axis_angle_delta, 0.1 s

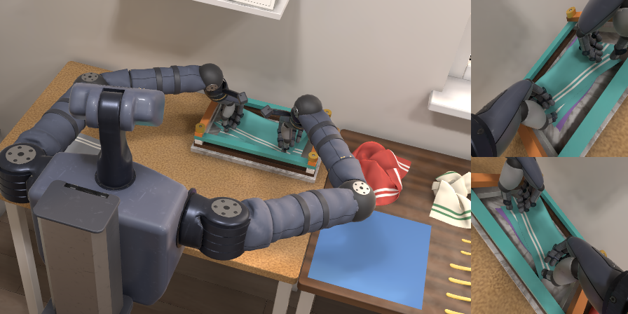R 611 -255 827, -14 0 -99, 92 37 -13, 13, tips 15 33 125, 21 60 125, 4 61 125, -13 62 122, -28 64 109. L 638 -87 827, -14 0 -99, -92 38 13, 13, tips 15 -33 124, 21 -61 125, 4 -61 125, -13 -62 122, -28 -63 109. Base. Camera -839 -427 2144, 71 15 -69, 28 -96 8

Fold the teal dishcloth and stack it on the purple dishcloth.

right position: -0.1 0.0 -0.1; gripper: 1.3; thumb: 0.1 0.0 -0.1; index: 0.0 0.0 0.0; middle: 0.0 0.0 0.0; ring: 0.0 0.0 0.0; little: 0.0 0.0 0.0
left position: 0.0 0.0 -0.2; gripper: 1.3; thumb: 0.0 0.0 0.0; index: 0.0 0.0 0.1; middle: 0.0 0.0 0.1; ring: 0.0 0.0 0.0; little: 0.0 0.0 0.0
base: 0.0 0.0 0.0
